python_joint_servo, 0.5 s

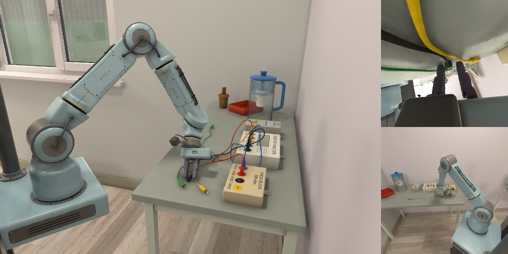R joints -3 43 -20 114 -45 59 -40, 425 -190 796, -46 -47 -75, 57 -80 15, 21. Torso joints 426. Base. Camera -16 -880 1268, 51 78 -35, 84 -55 0
arm.servo_j([-0.048, 0.747, -0.352, 1.996, -0.777, 1.032, -0.691])
arm.gripper.move(0.021)
torso.move(0.426)
base.move(0.000, 0.000, 0.000)

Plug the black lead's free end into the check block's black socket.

arm.gripper.move(0.000)
